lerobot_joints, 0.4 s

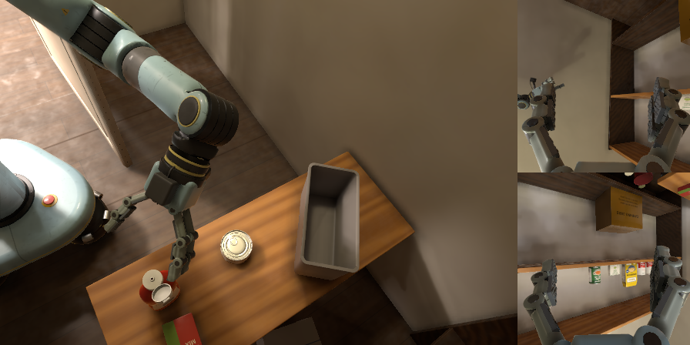R joints 14 16 95 52 -53 -41, 605 -227 307, 72 48 -50, -56 83 -1, 104. L joints 34 36 78 80 -88 -64, 588 343 399, 34 -68 -64, 89 45 0, 104. Torso joints 320. Camera 780 367 928, -37 34 -86, 52 84 11
{"right_j1.pos": 14.1, "right_j2.pos": 16.2, "right_j3.pos": 95.0, "right_j4.pos": 52.2, "right_j5.pos": -52.9, "right_j6.pos": -41.5, "right_grip.pos": 100, "left_j1.pos": 34.2, "left_j2.pos": 36.2, "left_j3.pos": 78.2, "left_j4.pos": 79.7, "left_j5.pos": -87.9, "left_j6.pos": -63.5, "left_grip.pos": 100, "t1.pos": 320.3}

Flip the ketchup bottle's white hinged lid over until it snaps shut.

{"right_j1.pos": 14.7, "right_j2.pos": 16.8, "right_j3.pos": 97.1, "right_j4.pos": 52.0, "right_j5.pos": -53.1, "right_j6.pos": -40.2, "right_grip.pos": 100, "left_j1.pos": 34.4, "left_j2.pos": 37.5, "left_j3.pos": 80.5, "left_j4.pos": 81.1, "left_j5.pos": -87.3, "left_j6.pos": -62.4, "left_grip.pos": 100, "t1.pos": 279.2}
